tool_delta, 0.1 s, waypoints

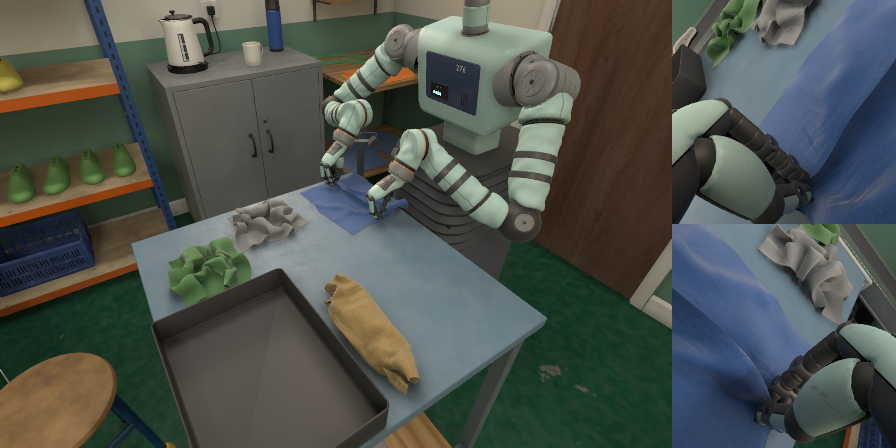R -17 563 945, 0 100 0, -79 0 -62, 0, tips 14 29 105, 17 39 104, 6 40 105. L 99 564 780, -1 100 0, 86 1 51, 0, tips 13 -26 104, 17 -36 103, 3 -35 103. Base. Camera 576, -1 60 80, 100 1 0

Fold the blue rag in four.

R500502494500500500501t503528487i498484491m499493496 L496498490500500501500t503475490i498515492m501505497 B500499500
